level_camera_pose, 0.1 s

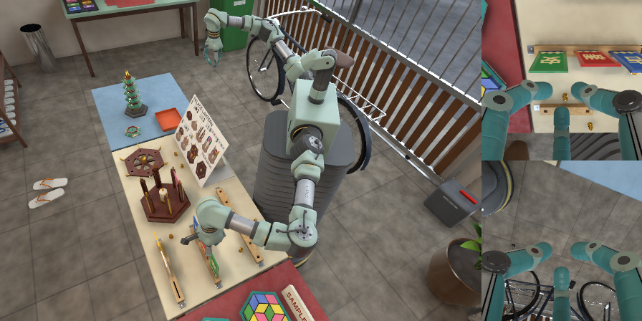R -89 865 1448, 0 100 0, -31 0 95, 24, tips 0 -20 147, 17 10 147, -17 10 147. L -43 1006 454, 0 100 1, -85 0 53, 24, tips 0 20 147, 17 -10 146, -17 -10 146. Base. Camera 1241, 5 76 65, 100 -7 0
R478716612500600500469500595024t500500500i500500500m500500500 L489752363500600501415500553024t500500500i500500500m500500500 B500500500

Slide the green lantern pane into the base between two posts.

R478716612501600500469500595024 L492764359500600500415500553023t500500499
